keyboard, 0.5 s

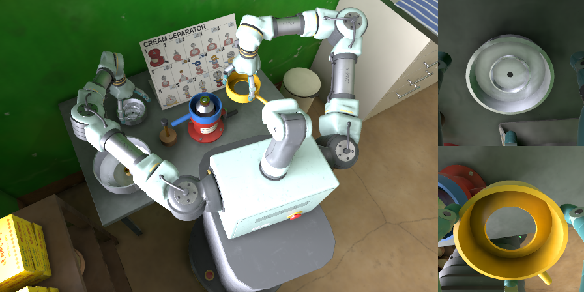R 115 816 711, 1 100 0, 98 -1 -19, 119, tips 0 -68 147, 59 34 147, -57 33 147. L -352 986 734, 0 100 0, -78 0 63, 142, tips 0 82 147, 71 -41 146, -71 -41 147. Base. Camera 1055, 3 88 48, 100 -3 0

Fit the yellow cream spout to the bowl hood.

R> a92 r14 s27 q44 x15
